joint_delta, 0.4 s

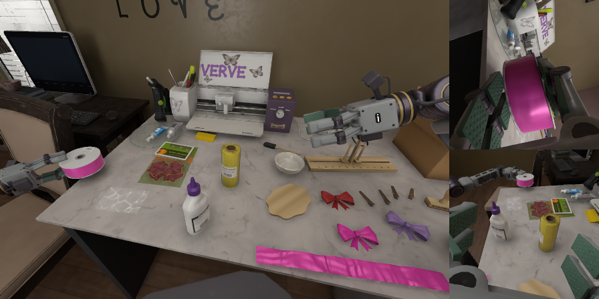R joints -14 65 42 129 -54 70 -15, 431 -280 295, 37 84 -39, 81 -50 -31, 112. L joints 42 36 -3 44 -63 84 1, 735 433 68, 49 -87 -2, 0 -2 100, 46. Torso joints 262. Camera 111 -18 512, 78 -17 -60, -21 -98 0

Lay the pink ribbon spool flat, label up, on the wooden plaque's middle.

L464521518660511458623484
